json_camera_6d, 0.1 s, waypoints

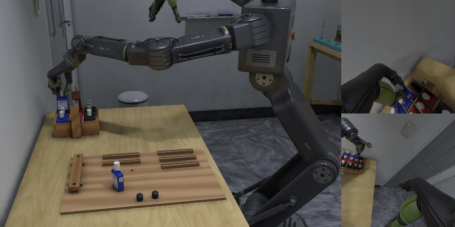R -23 -380 1557, 0 93 37, -93 -13 33, 96, tips 15 -12 123, 21 106 124, 4 106 125, -13 107 122, -28 104 102. L -409 -78 1460, -2 92 39, 98 9 -17, 8, tips 16 -36 124, 24 -57 125, 7 -59 125, -10 -43 56, -22 -42 51. Base. Camera 611, 0 -93 -37
{"right": {"position": [-0.023, -0.380, 1.557], "rotation": [-0.357, 0.349, -0.866, -0.934, -0.131, 0.333], "gripper": 0.096, "thumb": [0.015, -0.012, 0.123], "index": [0.021, 0.106, 0.124], "middle": [0.004, 0.106, 0.125], "ring": [-0.013, 0.107, 0.122], "little": [-0.028, 0.104, 0.102]}, "left": {"position": [-0.409, -0.078, 1.460], "rotation": [0.197, -0.377, 0.905, 0.980, 0.093, -0.174], "gripper": 0.008, "thumb": [0.016, -0.036, 0.124], "index": [0.024, -0.057, 0.125], "middle": [0.007, -0.059, 0.125], "ring": [-0.010, -0.043, 0.056], "little": [-0.022, -0.042, 0.051]}, "base": [0.000, 0.000, 0.000]}

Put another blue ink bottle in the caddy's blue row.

{"right": {"position": [-0.023, -0.380, 1.557], "rotation": [-0.358, 0.348, -0.867, -0.934, -0.132, 0.332], "gripper": 0.096, "thumb": [0.015, -0.012, 0.123], "index": [0.021, 0.106, 0.124], "middle": [0.004, 0.106, 0.125], "ring": [-0.013, 0.107, 0.122], "little": [-0.028, 0.104, 0.102]}, "left": {"position": [-0.409, -0.071, 1.463], "rotation": [0.182, -0.385, 0.905, 0.983, 0.082, -0.163], "gripper": 0.000, "thumb": [0.016, -0.046, 0.120], "index": [0.023, -0.053, 0.124], "middle": [0.006, -0.053, 0.123], "ring": [-0.010, -0.042, 0.056], "little": [-0.021, -0.041, 0.051]}, "base": [0.000, 0.001, 0.000]}
